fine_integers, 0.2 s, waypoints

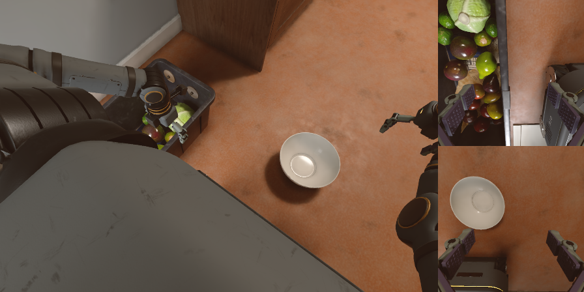R 640 -216 402, 0 0 -100, 0 -100 0, 106. L 282 375 334, 0 0 -100, 0 -100 0, 106. Camera 100 37 998, 32 24 -91, 60 -80 0
64021,-21628,40207,31405,0,-17,10597,28188,37453,33376,31406,-1,-19,10600

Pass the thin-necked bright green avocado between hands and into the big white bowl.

64021,-21628,40207,31405,0,-17,10597,28131,37475,33416,31406,-1,-19,10200
